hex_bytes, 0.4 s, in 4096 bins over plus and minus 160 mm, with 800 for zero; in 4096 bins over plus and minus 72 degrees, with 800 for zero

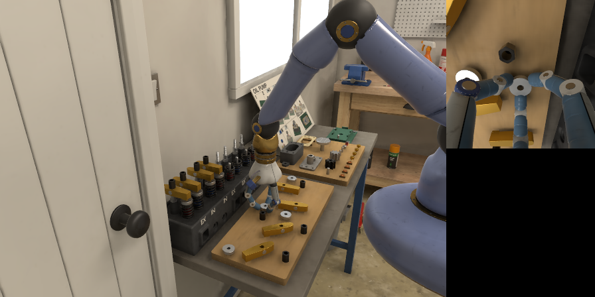R 104 560 853, 1 100 0, -49 1 87, 24, tips 0 -19 146, 18 10 145, -17 10 145. Base. Camera 594, -1 40 92, 100 3 0

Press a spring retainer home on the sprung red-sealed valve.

800800768800800800F0F800800800800800800800800800800800800
